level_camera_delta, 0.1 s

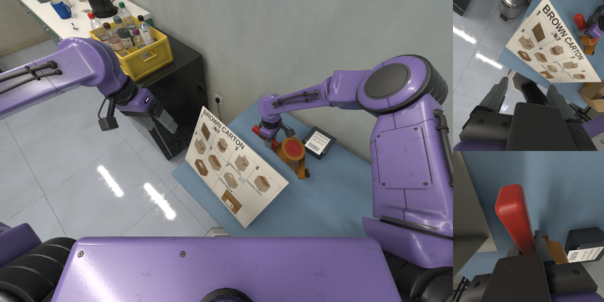R 195 640 408, 19 98 -10, 61 -4 79, 26. L -192 397 312, 31 95 2, 90 -29 -32, 80. Base. Head 0 60. Camera 758, 0 87 50, 100 0 0

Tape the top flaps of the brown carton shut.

R517418502518516516486 L560499515509520498500 B500500500
